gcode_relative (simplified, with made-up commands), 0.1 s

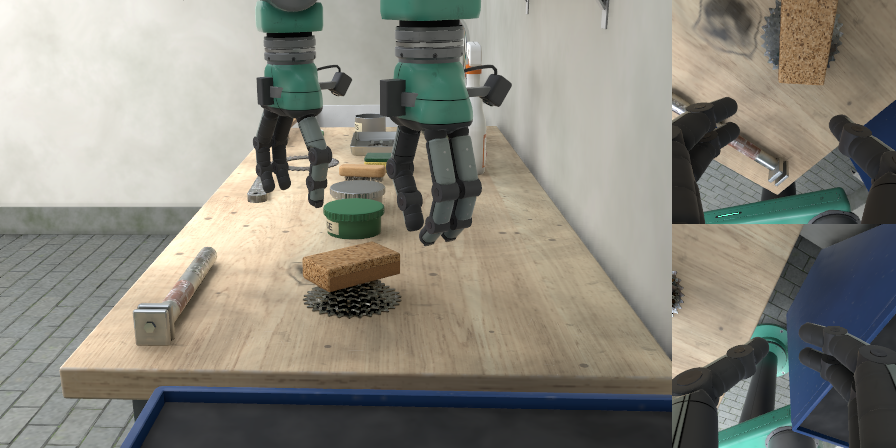R 501 -428 172, 0 0 -100, -43 -90 0, 24, tips 0 -21 146, 12 20 146, -12 20 147. L 588 -189 154, 0 0 -100, -32 -95 0, 76, tips 0 47 145, 12 -46 147, -12 -46 147. Camera -90 -794 379, 75 60 -29, 62 -78 -2

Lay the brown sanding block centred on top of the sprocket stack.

M2
